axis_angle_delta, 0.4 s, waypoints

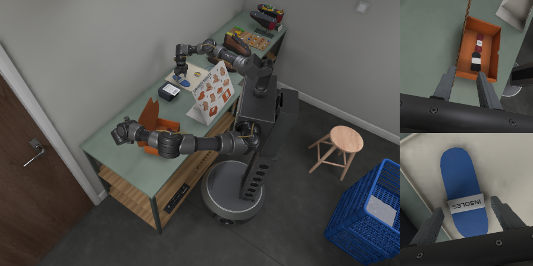R 608 -527 35, 0 0 -100, -49 -87 0, 80. L 653 235 250, -10 -64 -76, -99 4 10, 36. Base. Camera 195 1020 1443, 8 -59 -80, -97 -22 6

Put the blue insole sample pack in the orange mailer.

right position: 0.0 0.1 -1.9; rotation: -0.05 -0.97 -0.24 0.2
left position: -0.1 0.0 0.0
base: 0.0 0.0 0.0
